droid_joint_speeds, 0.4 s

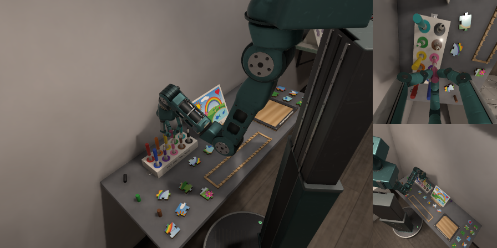R joints 27 9 115 -19 -90 -155, 403 -204 176, -2 2 -100, -53 85 3, 11, tips 0 -14 151, 12 7 152, -12 7 152. Torso joints 786. Base. Camera 204 564 873, 12 -76 -64, -99 -11 -7

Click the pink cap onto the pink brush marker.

[-0.03, -0.04, -0.10, -0.04, 0.12, 0.06, 0.91, 0.000, 0.016, -0.011, -0.026, -0.013, -0.026, 0.022, -0.011, -0.022, 0.000, 0.000, 0.000, 0.000]
